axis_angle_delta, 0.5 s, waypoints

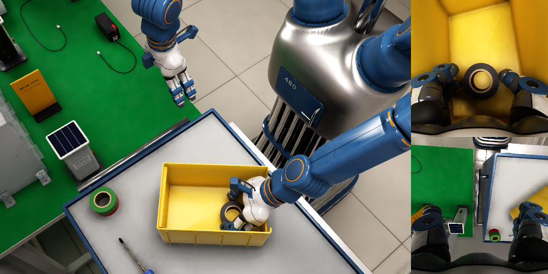R 535 -132 1152, 0 0 -100, 0 100 0, 115, tips 0 -72 116, 15 70 117, -15 70 117. L 577 176 1000, 52 -32 -79, -67 -73 -14, 60, tips 0 42 116, 15 -41 118, -15 -41 118. Camera 810 370 1913, -29 -37 -88, -79 61 0

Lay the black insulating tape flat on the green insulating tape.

right position: 0.0 0.0 0.0
left position: 0.1 -0.1 -1.2; rotation: 0.28 -0.96 -0.01 0.1; gripper: 6.1; thumb: 0.0 0.0 0.0; index: 0.0 0.0 0.0; middle: 0.0 0.0 0.0
